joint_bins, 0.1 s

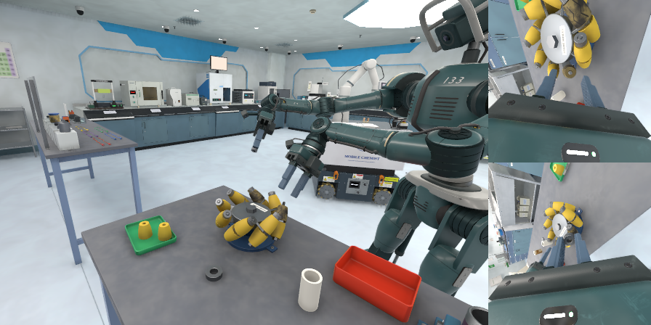R joints 76 21 -67 53 -83 59 -156, 679 -62 225, 32 64 -70, 7 -75 -65, 20. L joints 69 20 -79 83 -147 93 -8, 597 130 147, 51 32 -80, -76 -27 -59, 48. Torso joints 490. Base. Camera 772 739 424, -6 -95 -31, -100 6 3

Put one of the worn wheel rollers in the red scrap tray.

128 128 128 128 128 128 128 21 129 128 126 127 129 127 129 110 128 128 128 128
